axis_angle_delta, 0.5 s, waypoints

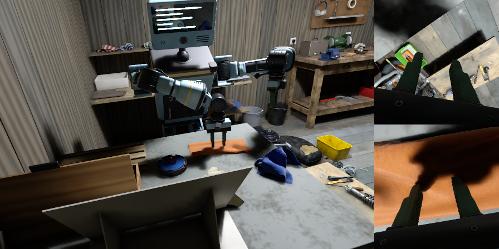R 480 79 23, 0 0 -100, -10 -99 0, 42. L 456 364 182, -1 0 -100, -72 70 1, 39. Base. Camera 1360 -221 558, -90 16 -42, 20 98 -7

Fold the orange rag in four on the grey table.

right position: 0.0 0.0 -0.8; rotation: 0.98 0.19 -0.07 0.2
left position: 0.0 0.0 0.0
base: 0.0 0.0 0.0
